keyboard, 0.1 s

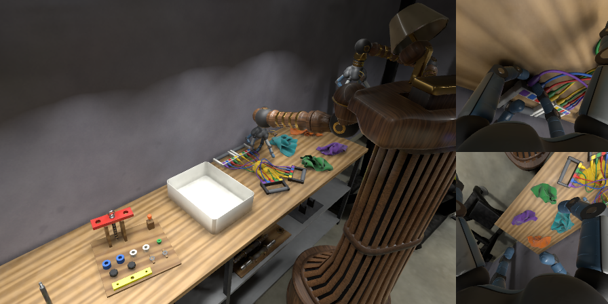R 751 666 1703, 0 100 0, -70 0 72, 163, tips 0 -148 155, 80 0 179, 0 35 132, -80 0 179. L 251 1150 1815, -17 96 -22, 75 -2 -67, 163, tips 0 148 155, 23 1 176, 0 -34 132, -18 -5 178. Base. Camera 1170, 3 54 84, 100 -5 0

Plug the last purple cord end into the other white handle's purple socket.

R> x1 L> ring 1 4 -1
